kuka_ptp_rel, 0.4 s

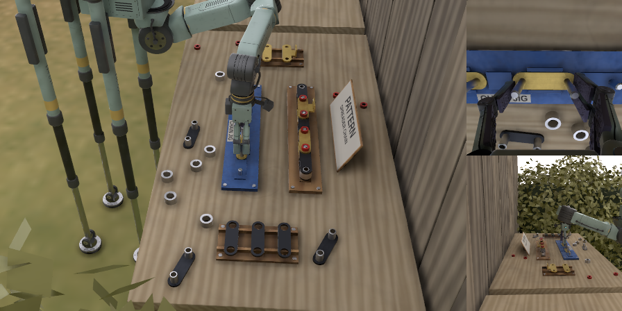R joints -14 109 87 108 71 87 -103, 571 -316 47, 0 0 -100, 15 -99 0, 86. Torso joints 618. Base. Camera 805 -1522 1125, -15 72 -68, 98 21 -1

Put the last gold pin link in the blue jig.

GRIP(96.7)
